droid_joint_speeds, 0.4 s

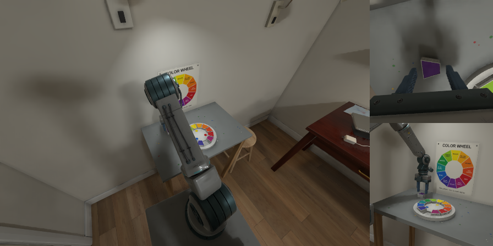R joints -9 49 -17 93 21 41 -17, 617 -34 44, 0 0 -100, -4 -100 0, 60. Torso joints 538. Base. Camera -3 118 750, 63 -28 -72, -40 -92 0

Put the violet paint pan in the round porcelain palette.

[0.02, 0.06, 0.03, 0.00, 0.01, -0.07, -0.01, 0.46, 0.000, 0.000, 0.000, 0.000]
